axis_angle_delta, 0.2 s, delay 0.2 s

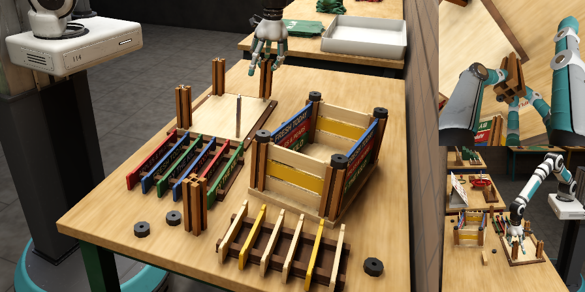R 506 422 147, -2 -1 -100, 99 15 -2, 27, tips 0 -22 145, 97 -32 142, 9 19 145, -10 19 145, -90 -29 145. Base. Camera 979 -702 558, -43 74 -51, 86 51 0

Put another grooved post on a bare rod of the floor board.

position: 0.0 0.0 -1.9; rotation: 0.69 -0.72 0.02 0.2; gripper: 1.2; thumb: 0.0 2.1 -1.3; index: 0.3 -0.1 -0.2; middle: -0.7 -1.6 -0.9; ring: 0.7 -1.6 -0.9; little: 0.0 0.0 0.0
